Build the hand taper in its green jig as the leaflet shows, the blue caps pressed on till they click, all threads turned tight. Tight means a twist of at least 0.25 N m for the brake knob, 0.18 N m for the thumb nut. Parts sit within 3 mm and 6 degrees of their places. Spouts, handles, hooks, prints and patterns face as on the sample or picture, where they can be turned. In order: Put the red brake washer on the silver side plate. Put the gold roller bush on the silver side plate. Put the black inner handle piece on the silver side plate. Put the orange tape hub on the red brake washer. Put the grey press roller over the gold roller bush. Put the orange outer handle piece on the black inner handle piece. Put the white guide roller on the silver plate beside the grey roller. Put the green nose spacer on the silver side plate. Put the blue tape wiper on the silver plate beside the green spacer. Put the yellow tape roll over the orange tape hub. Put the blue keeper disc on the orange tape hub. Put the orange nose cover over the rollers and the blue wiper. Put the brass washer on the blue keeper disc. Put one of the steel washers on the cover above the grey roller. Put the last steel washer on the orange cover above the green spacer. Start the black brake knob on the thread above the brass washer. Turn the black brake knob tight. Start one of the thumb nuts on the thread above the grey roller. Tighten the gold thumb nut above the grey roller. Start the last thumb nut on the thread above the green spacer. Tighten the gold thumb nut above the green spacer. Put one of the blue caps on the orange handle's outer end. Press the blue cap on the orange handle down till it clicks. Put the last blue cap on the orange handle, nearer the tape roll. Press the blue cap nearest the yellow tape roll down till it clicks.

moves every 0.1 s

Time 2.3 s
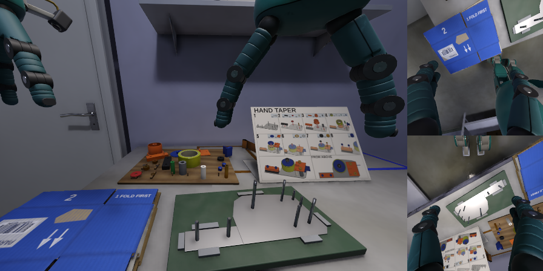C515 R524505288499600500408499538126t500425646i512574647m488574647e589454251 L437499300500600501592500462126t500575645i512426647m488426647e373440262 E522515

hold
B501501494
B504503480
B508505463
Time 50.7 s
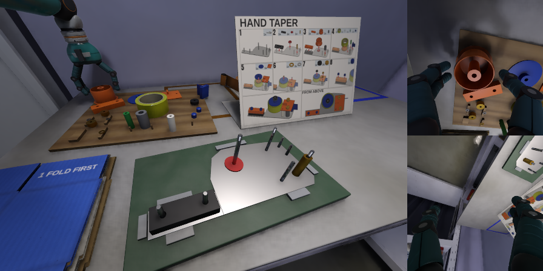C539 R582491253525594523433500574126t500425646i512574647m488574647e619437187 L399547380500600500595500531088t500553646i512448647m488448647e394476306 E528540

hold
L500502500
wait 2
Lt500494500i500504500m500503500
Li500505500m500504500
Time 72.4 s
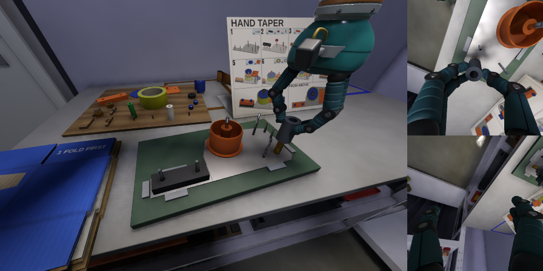C540 R585493251525594523433500574126t500425646i512574647m488574647e622439184 L544537305500600499438501579020t500519645i512481647m488483647e470479310 E528540

L500521501
L501519500
L500515500i500512496m500510497
L500508500
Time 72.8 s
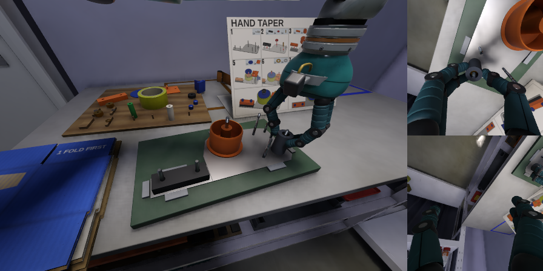C540 R585493251525594523433500574126t500425646i512574647m488574647e622439184 L544545305500600499438501579020t500519645i512481647m488483647e470483309 E528540

L500503500
hold
hold
L500500500
Lt500490497i500509497m500508498
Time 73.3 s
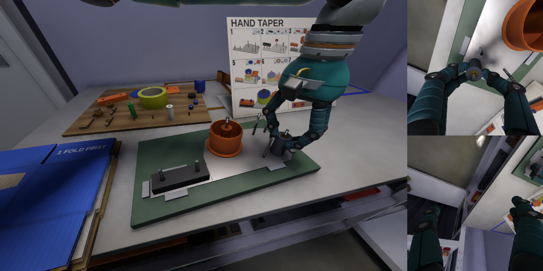C540 R585493251525594523433500574126t500425646i512574647m488574647e622439184 L544546305500600499438501579020t500519645i512481647m488483647e470483309 E528540

Lt500497499i500503499m500503499
Lt500501500i500499500m500499500
Lt500502500i500498500m500498500
Lt500503500i500497500m500497500
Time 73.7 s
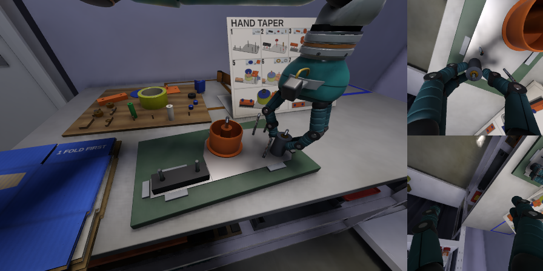C540 R585493251525594523433500574126t500425646i512574647m488574647e622439184 L544546305500600499438501579024t500521646i512480647m488481647e470483309 E528540

Lt500504500i500496500m500496500
Lt500509500i500490500m500489500
Li500492500
hold
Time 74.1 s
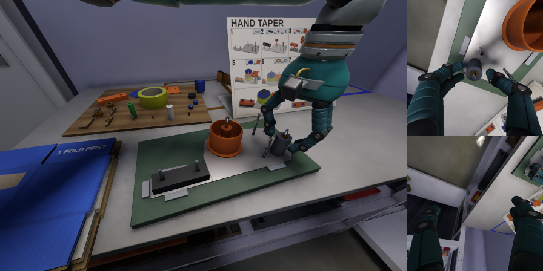C540 R585493251525594523433500574126t500425646i512574647m488574647e622439184 L544546305500600499438501579041t500530646i512471647m488471647e470483309 E528540

hold
Lt500501500
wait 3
L500499500
L500494500
L500488500
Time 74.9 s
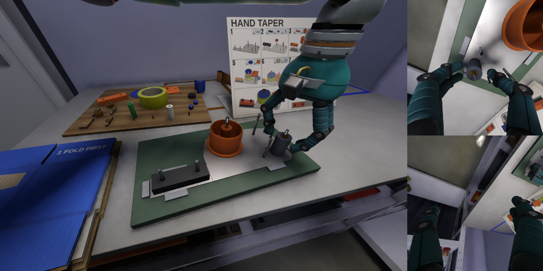C540 R585493251525594523433500574126t500425646i512574647m488574647e622439184 L544546305500600499438501579044t500531646i512470647m488469647e470483310 E528540

L500478500501500499500
L500470500
L499465500501501500500
L498465500
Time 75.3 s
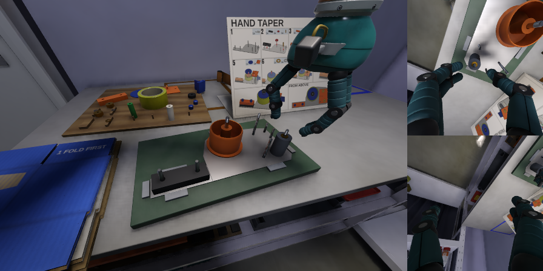C540 R585493251525594523433500574126t500425646i512574647m488574647e622439184 L544533305501600500439500579044t500531646i512470647m488469647e469477311 E528540

L489470503501507500500
L477478508500514500500
L463490515500523500500
L452500519500530501500
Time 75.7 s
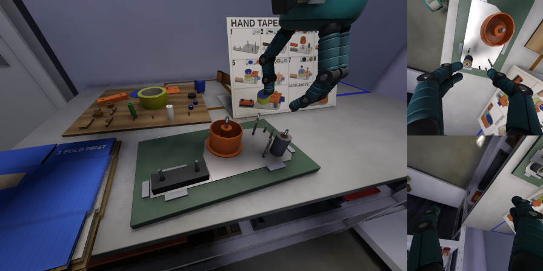C540 R585494251525594523433500574126t500425646i512574647m488574647e622439184 L535523308501600501456500590044t500531646i512470647m488469647e460471315 E528540

L446505521500533501500
L445507522500535500500
L446508524500536500500
L446508526500536501500
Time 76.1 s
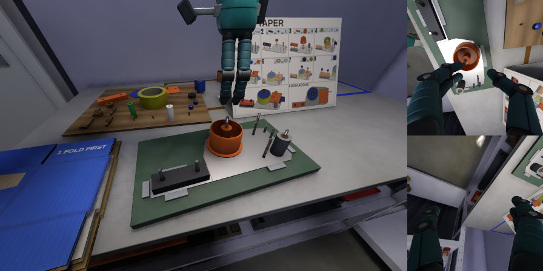C540 R585493251525594523433500574126t500425646i512574647m488574647e622439184 L511526318501600501506499600044t500531646i512470647m488469647e436471317 E528540

L448507529500536501500
L449507530500536500500
L449507531500535500500
L449508531501535500500
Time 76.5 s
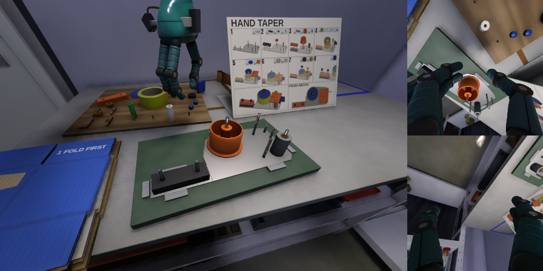C540 R585493251525594523433500574126t500425646i512574647m488574647e622439184 L488529331501600500555500583044t500531646i512470647m488469647e415469314 E528540

L449508531501536500500
L449508530501537500500
L449507531501537500500
L449507531500536500500
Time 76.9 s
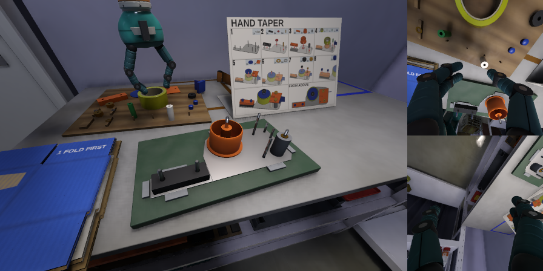C540 R585493251525594523433500574126t500425646i512574647m488574647e622439184 L466533344501600501590499543044t500531646i512470647m488469647e400467307 E528540

L449507531500536500500
L449508531501536500500
L449508531501536500500
L449507531501536500500
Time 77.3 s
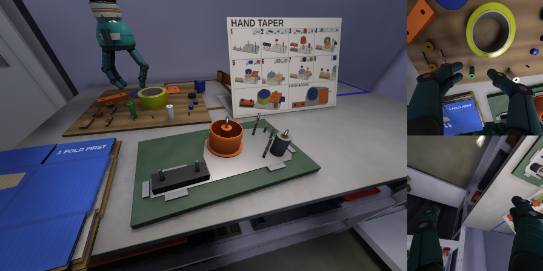C540 R585493251525594523433500574126t500425646i512574647m488574647e622439184 L443536358501600500600499491044t500531646i512470647m488469647e393465303 E528540

L449507531501536500500
L449508531502536500500
L452509530502535500500
L456511527501532500500
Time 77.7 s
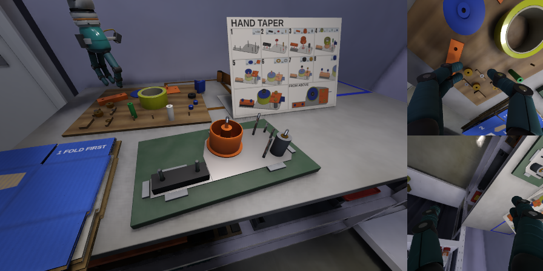C540 R585493251525594523433500574126t500425646i512574647m488574647e622439184 L423539369501600500585499448044t500531646i512470647m488469647e392468302 E528540

L467518521501524501500
L478523514501516501500
L490521507501508501500
L497515502
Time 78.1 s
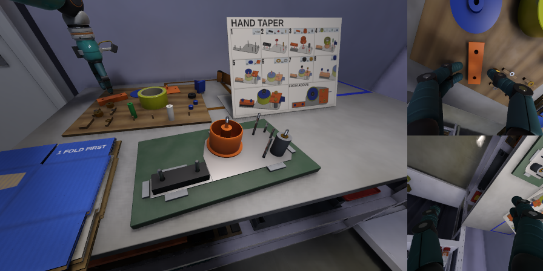C540 R585494251525594523433500574126t500425646i512574647m488574647e622439184 L410547377501600500565499424044t500531646i512470647m488469647e396473305 E528540

L500507500
L500502500
hold
hold
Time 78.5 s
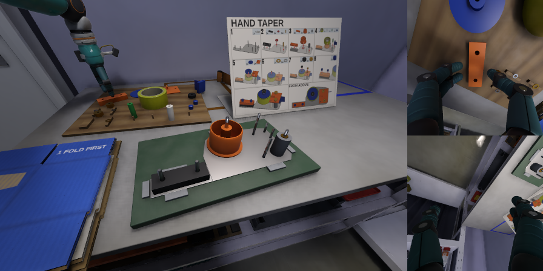C540 R585493251525594523433500574126t500425646i512574647m488574647e622439184 L410550377500600501565500424044t500531646i512470647m488469647e397474305 E528540

L502507499
L502513499499500500500
L501515499
L501512500
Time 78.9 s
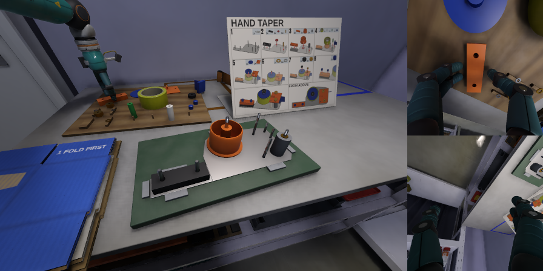C540 R585494251525594523433500574126t500425646i512574647m488574647e622439184 L411555376500600500564499424044t500531646i512470647m488469647e398477305 E528540

L500507500
hold
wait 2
Lt500494500i500506500m500506500
hold
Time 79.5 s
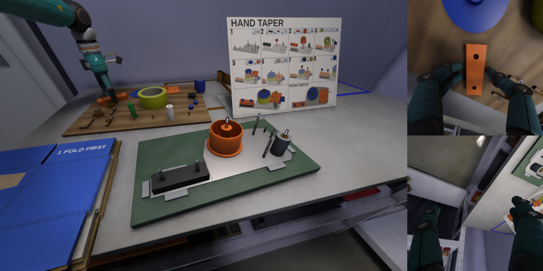C540 R585493251525594523433500574126t500425646i512574647m488574647e622439184 L411556376500600500564500424042t500530646i512471647m488470647e399478305 E528540

Lt500494500i500506500m500506500
Lt500494500i500506500m500507500
Lt500494500i500506500m500507500
Lt500499500i500503500m500507500
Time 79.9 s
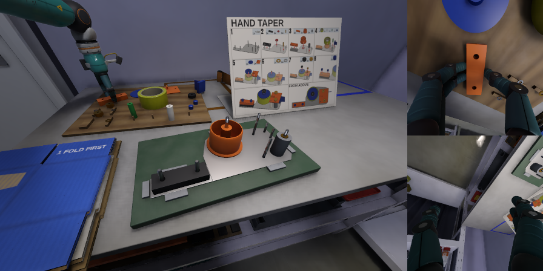C540 R585493251525594523433500574126t500425646i512574647m488574647e622439184 L410556376500600500564500424029t500523646i512477647m488478648e399478305 E528540

Lt500495498i500504498m500504498
Lt500488496i500508497m500508497
Lt500482493i500512496m500511495
Lt500482493i500512496m500513495
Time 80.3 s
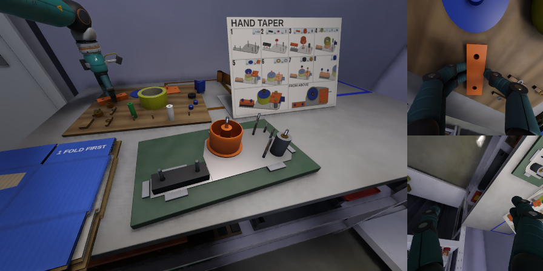C540 R585493251525594523433500574126t500425646i512574647m488574647e622439184 L410556376500600500564500424026t500522646i512479647m488479647e399478305 E528540

L500498500i500513496
L500494500
L500486500
L500477499
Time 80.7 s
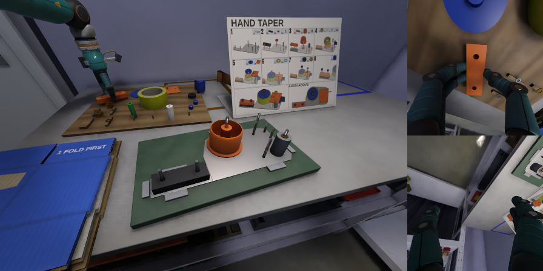C540 R585493251525594523433500574126t500425646i512574647m488574647e622439184 L411553376500600500564500424026t500522645i512479647m488479647e398476305 E528540

L501470498
L502467497
L509471489500502500500
L521481476500504500500e482479489
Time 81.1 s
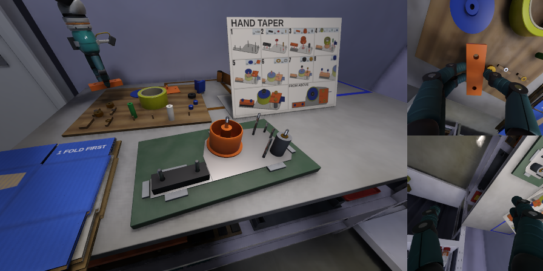C540 R585493251525594523433500574126t500425646i512574647m488574647e622439184 L412540374500600500564500423026t500522645i512479647m488479647e393469303 E528540

L530489464499505500500
L536494458499505500500
L538496456500505500500
L539498455499506500500
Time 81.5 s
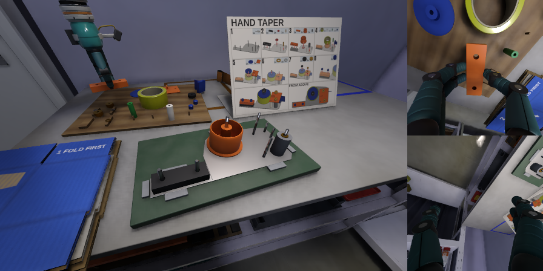C540 R585493251525594523433500574126t500425646i512574647m488574647e622439184 L425536360500600501558501419026t500522645i512479647m488479647e386461297 E528540

L539498454499506500500
L539497455499506499500
L539497455499506499500
L539497455499506500500
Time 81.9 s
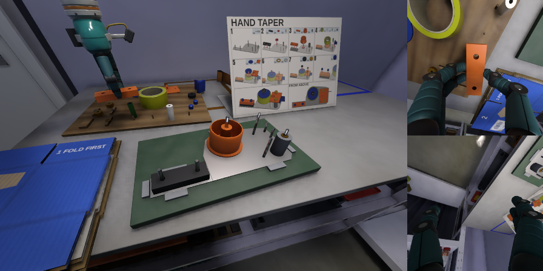C540 R585493251525594523433500574126t500425646i512574647m488574647e622439184 L444535338500600500550500413026t500522645i512479647m488479647e385459296 E528540

L539497455499506500500
L538497456500506500500
L539498455500506500500
L539498455499506500500e523511517
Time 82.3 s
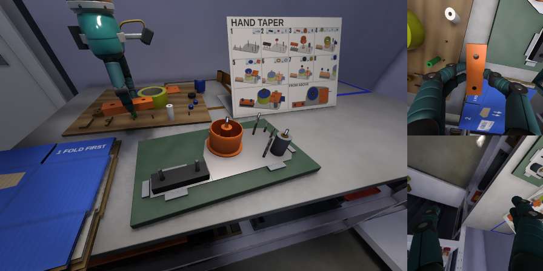C540 R585493251525594523433500574126t500425646i512574647m488574647e622439184 L462534319500600501542501409026t500522645i512479647m488479647e390463301 E528540

L538497456499506500500
L538497456500506500500
L538499456499506500500
L537499459499506500500
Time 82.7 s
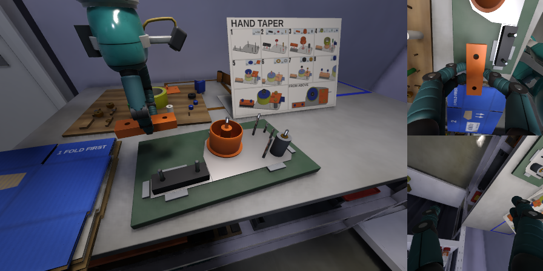C540 R585494251525594523433500574126t500425646i512574647m488574647e622439184 L479533300500600500534500406026t500522645i512479647m488479647e405470309 E528540

L532502464500505500500
L525508470500504500500
L517512480
L507513492499501499500
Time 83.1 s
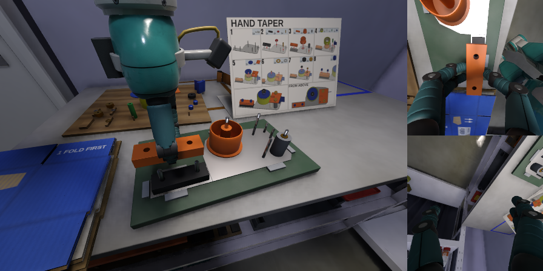C540 R585494251525594523433500574126t500425646i512574647m488574647e622439184 L490535287500600500528500404026t500522645i512479647m488479647e421478314 E528540

L501510499
hold
L500501500
hold
hold
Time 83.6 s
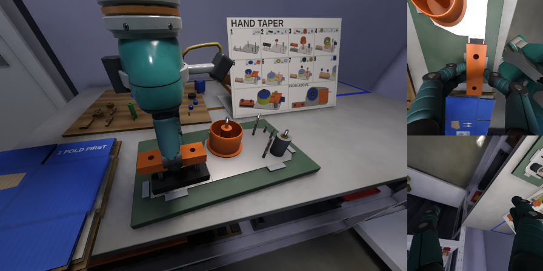C540 R585494251525594523433500574126t500425646i512574647m488574647e622439184 L491539286501600500528499404026t500522645i512479647m488479647e421480314 E528540

L502502500501500500500
L503504500501499499500
L504505499501499499500
L504505499501499499500
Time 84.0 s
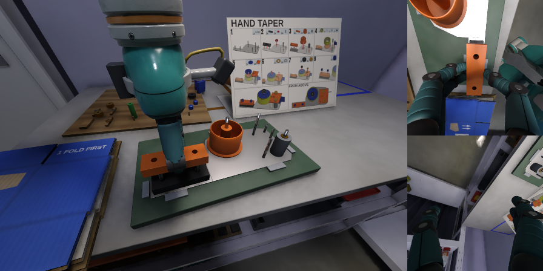C540 R585494251525594523433500574126t500425646i512574647m488574647e622439184 L492540286501600501529500404026t500522645i512479647m488479647e422481314 E528540

hold
hold
hold
L500500501
L500500501499499499500
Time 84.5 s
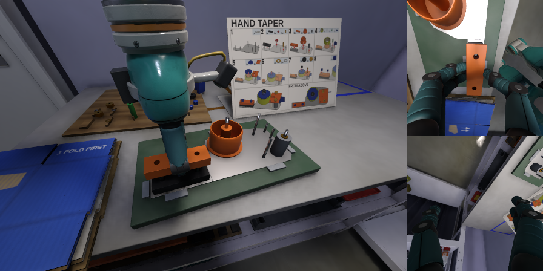C540 R585494251525594523433500574126t500425646i512574647m488574647e622439184 L492541286502600501529501404026t500522645i512479647m488479647e422482314 E528540

L500502501
L500503500
L500505500
L500507500
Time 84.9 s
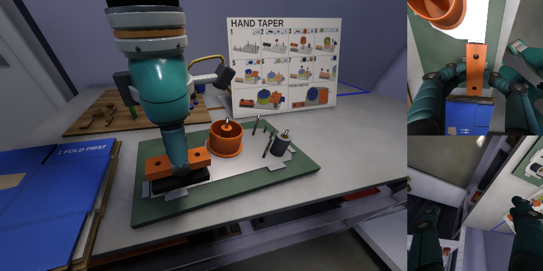C540 R585494251525594523433500574126t500425646i512574647m488574647e622439184 L492542286503600500530500405026t500522645i512479647m488479647e421482313 E528540

L500512500
L500515500
L500512500
L500507500
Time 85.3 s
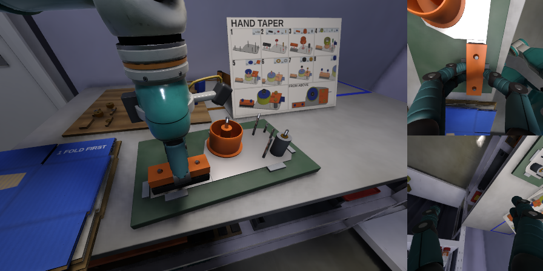C540 R585494251525594523433500574126t500425646i512574647m488574647e622439184 L492547286503600500530500405026t500522645i512479647m488479647e421486312 E528540

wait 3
Lt500491497i500507498m500507498
Lt500501500i500501500m500501500
Lt500501500i500499500m500499500
Lt500502500i500497500m500497500
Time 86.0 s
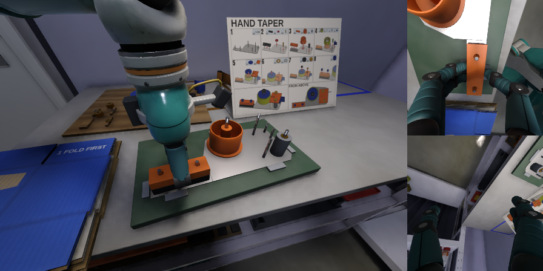C540 R585494251525594523433500574126t500425646i512574647m488574647e622439184 L492548286503600500530500405029t500524646i512478647m488478647e421486312 E528540

Lt500503500i500496500m500496500
Lt500504500i500495500m500495500
hold
Lt500502500
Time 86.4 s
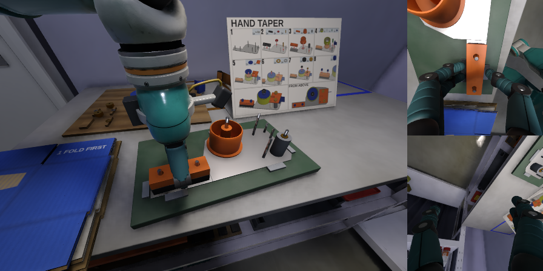C540 R585494251525594523433500574126t500425646i512574647m488574647e622439184 L492548286503600500530500405038t500528646i512473647m488473647e421486312 E528540

hold
hold
L500499500
L500495500500500501500
L500489500
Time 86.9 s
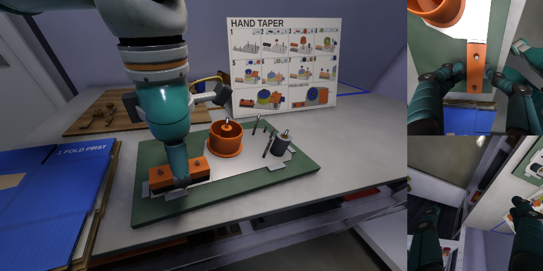C540 R585494251525594523433500574126t500425646i512574647m488574647e622439184 L492547286502600501530500405039t500529646i512472647m488472647e421485313 E528540

L501484500500500502500
L500484500500500502500
L500487500
L500492500500500501500
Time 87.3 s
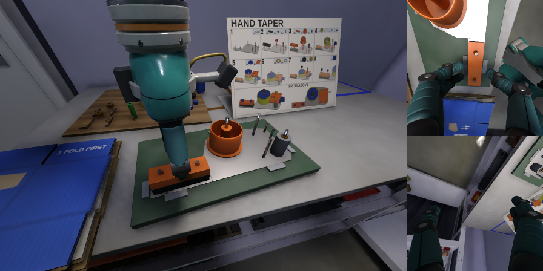C540 R585494251525594523433500574126t500425646i512574647m488574647e622439184 L492541286500600500530500405039t500529646i512472647m488472647e423482314 E528540

hold
hold
hold
L499496503t500495500i500506500m500506500
L498491507
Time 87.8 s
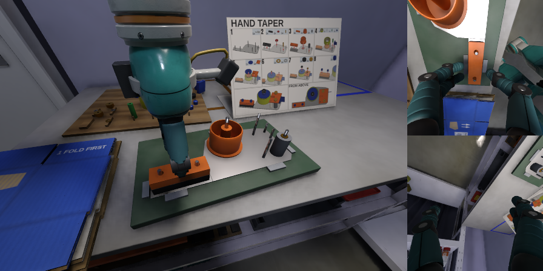C540 R585494251525594523433500574126t500425646i512574647m488574647e622439184 L492539287500600501530501405037t500528646i512473647m488473647e423481314 E528540

L495490519500498500500t500499500i500501500m500502500
L491493531500497500500t500495499i500504499m500504499
L487497544500496500500t500498500i500502500m500501500
L484500553500495500500
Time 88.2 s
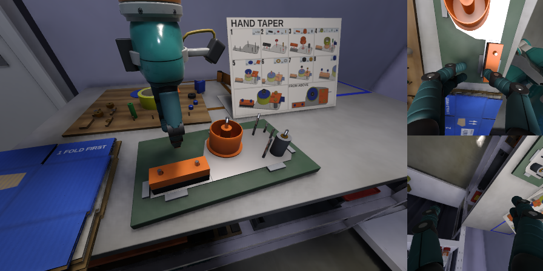C540 R585494251525594523433500574126t500425646i512574647m488574647e622439184 L488536300499600501534501406027t500523645i512478646m488478647e415476313 E528540

L483501557500494500500e478486494
L483501558500495500500
L484502559500495500500
L484503556501495499500
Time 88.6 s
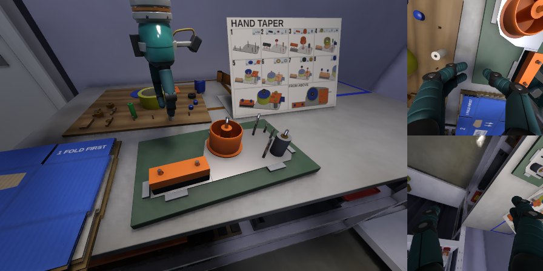C540 R585494251525594523433500574126t500425646i512574647m488574647e622439184 L481537325499600500541500409028t500523645i512478647m488477647e408472311 E528540

L486505548501495499500
L489508537501496500500
L493510523
L497510511
